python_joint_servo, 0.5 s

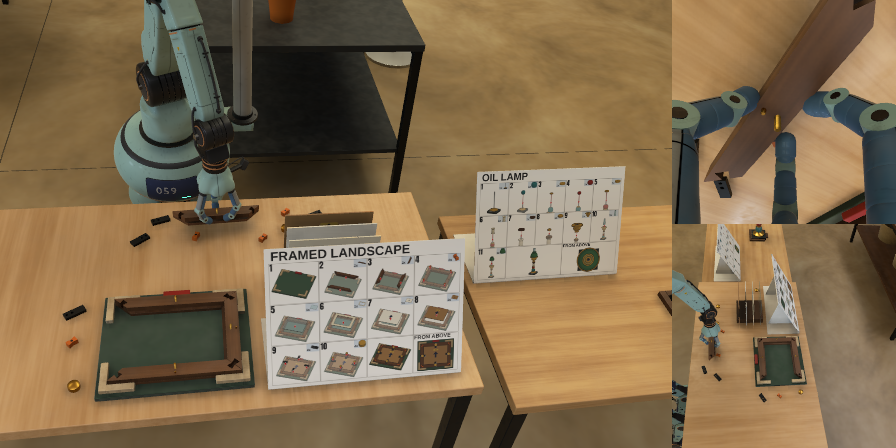R joints -21 10 135 -7 27 20, 295 119 55, 1 0 -100, 99 11 1, 37, tips 0 -29 147, 20 13 145, -23 15 146. Torso joints 266. Base. Camera 1615 107 1221, -72 18 -67, 17 98 8
arm.servo_j([-0.367, 0.175, 2.353, -0.116, 0.475, 0.352])
arm.gripper.move(0.037)
arm.move_thumb(0.000, -0.029, 0.147)
arm.move_index(0.020, 0.013, 0.145)
arm.move_middle(-0.023, 0.015, 0.146)
torso.move(0.266)
base.move(0.000, 0.000, 0.000)

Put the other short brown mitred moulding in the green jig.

arm.servo_j([-0.103, 0.327, 1.983, -0.047, 0.687, -0.495])
arm.gripper.move(0.022)
arm.move_thumb(0.000, -0.019, 0.143)
arm.move_index(0.022, 0.009, 0.144)
arm.move_middle(-0.016, 0.003, 0.142)
